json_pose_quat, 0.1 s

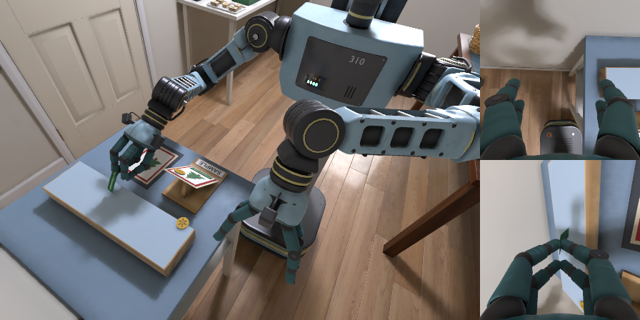R 564 -369 119, 80 -12 -59, -58 11 -81, 0, tips 19 -5 131, 19 7 130, -19 6 130, -19 -5 130. L 611 4 202, 45 -2 -89, -4 -100 0, 112, tips 19 66 131, 19 -66 131, -19 -66 131, -19 67 131. Base. Camera 784 18 605, -62 -24 -75, -45 89 9
{"right": {"position": [0.564, -0.369, 0.119], "rotation": [0.298, -0.573, 0.683, -0.340], "gripper": 0.000, "thumb": [0.019, -0.005, 0.131], "index": [0.019, 0.007, 0.130], "middle": [-0.019, 0.006, 0.130], "ring": [-0.019, -0.005, 0.130]}, "left": {"position": [0.611, 0.004, 0.202], "rotation": [0.006, 0.972, -0.018, 0.234], "gripper": 0.112, "thumb": [0.019, 0.066, 0.131], "index": [0.019, -0.066, 0.131], "middle": [-0.019, -0.066, 0.131], "ring": [-0.019, 0.067, 0.131]}, "base": [0.000, 0.000, 0.000]}

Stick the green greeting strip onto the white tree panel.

{"right": {"position": [0.545, -0.375, 0.120], "rotation": [0.262, -0.503, 0.746, -0.348], "thumb": [0.019, 0.003, 0.127], "index": [0.019, -0.003, 0.125], "middle": [-0.019, -0.004, 0.125], "ring": [-0.019, 0.005, 0.125]}, "left": {"thumb": [0.019, 0.067, 0.131]}}
